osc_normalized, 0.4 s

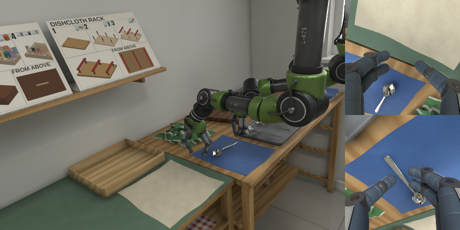R 495 -75 72, 8 16 -98, -88 47 1, 17, tips 0 -18 145, 12 17 146, -12 17 147. L 495 210 104, 0 0 -100, 94 34 0, 39, tips 0 29 145, 12 -28 147, -12 -28 147. Base. Camera -179 923 635, 70 -62 -35, -69 -71 -12

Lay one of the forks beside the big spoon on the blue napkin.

[-0.114, -0.203, 0.015, -0.012, 0.011, -0.392, 0.73, 0.000, 0.000, 0.000, 0.000, 0.000, 0.000, 0.000, 0.000, 0.000, 0.000, 0.000, 0.000, 0.000, 0.000, 0.000, 0.37, 0.000, 0.000, 0.000, 0.000, 0.000, 0.000, 0.000, 0.000, 0.000, 0.000, 0.000, 0.000]
